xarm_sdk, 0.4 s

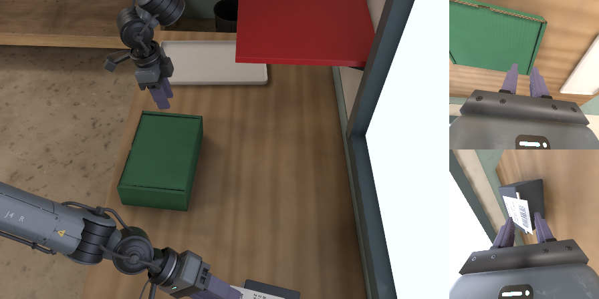R 515 -389 88, 82 -7 -57, -57 6 -82, 43. L 289 54 158, 21 1 -98, -4 100 0, 28. Base. Camera 568 -713 937, -11 63 -77, 99 17 0
right.set_servo_cartesian([514.8, -389.3, 88.0, -124.9, 0.3, -95.1])
right.set_gripper_position(384)
left.set_servo_cartesian([289.3, 53.7, 157.7, 179.9, 12.1, -177.6])
left.set_gripper_position(252)
base.move(0.0, 0.0, 0.0)

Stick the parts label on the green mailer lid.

right.set_servo_cartesian([517.8, -390.3, 85.3, -124.9, 0.3, -95.1])
right.set_gripper_position(0)
left.set_servo_cartesian([288.6, 53.0, 157.7, 179.9, 12.0, -177.6])
base.move(0.0, 0.1, 0.0)
